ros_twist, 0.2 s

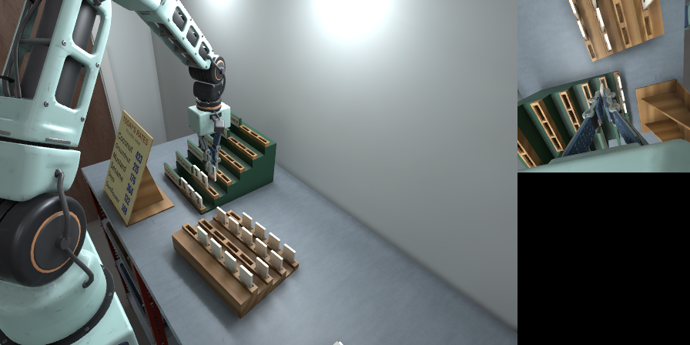R 454 279 998, -1 0 -100, -100 -2 1, 5. Base. Camera 84 -370 1511, 52 62 -58, 78 -62 5

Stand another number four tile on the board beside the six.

twist: {linear: {x: 0.005, y: 0.005, z: -0.036}, angular: {x: 0.00, y: 0.00, z: 0.00}}
gripper: {position: 0.000}
cmd_vel: {linear: {x: 0.000, y: 0.000}, angular: {z: 0.00}}
